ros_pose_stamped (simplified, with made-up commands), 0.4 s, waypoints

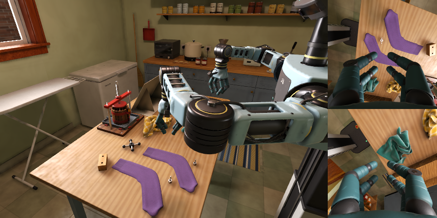R 363 -278 332, -1 -1 -100, 86 -51 0, 20, tips 18 -18 131, 19 18 131, -19 18 131, -19 -18 131. L 482 146 309, -1 0 -100, 97 26 0, 20, tips 18 18 131, 19 -18 131, -19 -18 131, -19 18 131. Base. Camera 254 719 725, 36 -81 -47, -92 -40 0
right_pose: {position: {x: 0.3634, y: -0.2778, z: 0.3315}, orientation: {x: 0.868, y: 0.496, z: -0.006, w: 0.003}}
right_gripper: {position: 0.0196}
right_thumb: {thumb_x: 0.0181, thumb_y: -0.0179, thumb_z: 0.1311}
right_index: {index_x: 0.0186, index_y: 0.0178, index_z: 0.1308}
right_middle: {middle_x: -0.0186, middle_y: 0.0180, middle_z: 0.1313}
right_ring: {ring_x: -0.0186, ring_y: -0.0182, ring_z: 0.1311}
left_pose: {position: {x: 0.4819, y: 0.1464, z: 0.3093}, orientation: {x: -0.608, y: -0.794, z: 0.001, w: 0.002}}
left_gripper: {position: 0.0202}
left_thumb: {thumb_x: 0.0182, thumb_y: 0.0184, thumb_z: 0.1309}
left_index: {index_x: 0.0186, index_y: -0.0180, index_z: 0.1314}
left_middle: {middle_x: -0.0186, middle_y: -0.0181, middle_z: 0.1309}
left_ring: {ring_x: -0.0186, ring_y: 0.0177, ring_z: 0.1311}
base: {forward: 0.0000, left: 0.0000, turn_left: 0.000}

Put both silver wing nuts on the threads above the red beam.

right_gripper: {position: 0.0200}
right_thumb: {thumb_x: 0.0182, thumb_y: -0.0179, thumb_z: 0.1309}
right_index: {index_x: 0.0186, index_y: 0.0183, index_z: 0.1305}
right_middle: {middle_x: -0.0186, middle_y: 0.0180, middle_z: 0.1308}
right_ring: {ring_x: -0.0186, ring_y: -0.0182, ring_z: 0.1307}
left_pose: {position: {x: 0.4759, y: 0.1441, z: 0.1456}, orientation: {x: -0.611, y: -0.792, z: 0.002, w: 0.000}}
left_gripper: {position: 0.0206}
left_thumb: {thumb_x: 0.0183, thumb_y: 0.0180, thumb_z: 0.1317}
left_index: {index_x: 0.0186, index_y: -0.0184, index_z: 0.1315}
left_middle: {middle_x: -0.0186, middle_y: -0.0181, middle_z: 0.1314}
left_ring: {ring_x: -0.0186, ring_y: 0.0180, ring_z: 0.1315}
base: {forward: 0.0002, left: 0.0002, turn_left: 0.000}
